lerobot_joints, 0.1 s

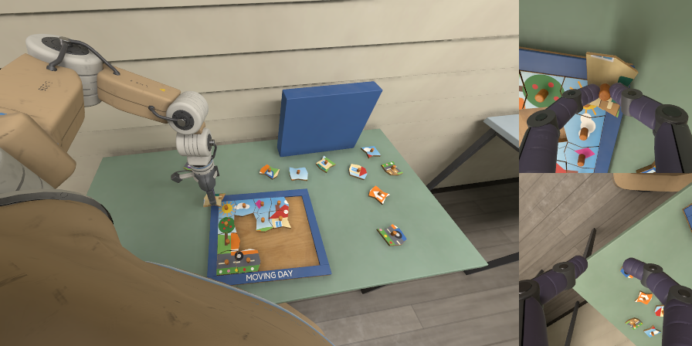R joints 144 40 -125 124 -71 33 77, 320 -289 326, 0 0 -100, 0 100 0, 33, tips 0 -25 146, 0 25 146. L joints 90 55 -116 117 -66 -13 18, 301 349 71, 0 1 -100, 67 74 0, 7, tips 0 12 146, 0 -12 147. Torso joints 506. Base. Head 31 52. Camera 85 40 629, 53 32 -78, 52 -85 0
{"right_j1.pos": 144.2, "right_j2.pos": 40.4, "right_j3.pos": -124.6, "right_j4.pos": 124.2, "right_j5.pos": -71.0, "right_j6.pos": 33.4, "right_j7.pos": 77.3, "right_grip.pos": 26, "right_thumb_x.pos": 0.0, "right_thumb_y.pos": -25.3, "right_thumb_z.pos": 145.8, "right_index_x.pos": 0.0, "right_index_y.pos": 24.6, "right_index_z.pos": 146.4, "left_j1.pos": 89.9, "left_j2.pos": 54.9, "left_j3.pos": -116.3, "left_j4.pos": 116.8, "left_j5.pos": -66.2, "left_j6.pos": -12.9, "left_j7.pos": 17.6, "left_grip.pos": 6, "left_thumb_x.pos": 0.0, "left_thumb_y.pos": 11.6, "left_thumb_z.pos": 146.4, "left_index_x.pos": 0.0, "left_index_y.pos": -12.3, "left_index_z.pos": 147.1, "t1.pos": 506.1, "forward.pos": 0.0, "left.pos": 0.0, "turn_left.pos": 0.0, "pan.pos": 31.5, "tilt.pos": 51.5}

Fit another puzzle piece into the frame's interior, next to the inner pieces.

{"right_j1.pos": 144.5, "right_j2.pos": 40.4, "right_j3.pos": -124.5, "right_j4.pos": 124.1, "right_j5.pos": -71.1, "right_j6.pos": 33.6, "right_j7.pos": 77.2, "right_grip.pos": 27, "right_thumb_x.pos": 0.0, "right_thumb_y.pos": -25.4, "right_thumb_z.pos": 145.9, "right_index_x.pos": 0.0, "right_index_y.pos": 25.5, "right_index_z.pos": 146.7, "left_j1.pos": 90.3, "left_j2.pos": 42.5, "left_j3.pos": -116.5, "left_j4.pos": 117.8, "left_j5.pos": -65.9, "left_j6.pos": -13.0, "left_j7.pos": 8.9, "left_grip.pos": 0, "left_thumb_x.pos": 0.0, "left_thumb_y.pos": 6.5, "left_thumb_z.pos": 144.7, "left_index_x.pos": 0.0, "left_index_y.pos": -4.4, "left_index_z.pos": 144.4, "t1.pos": 505.1, "forward.pos": 0.0, "left.pos": 0.0, "turn_left.pos": 0.0, "pan.pos": 31.4, "tilt.pos": 51.5}
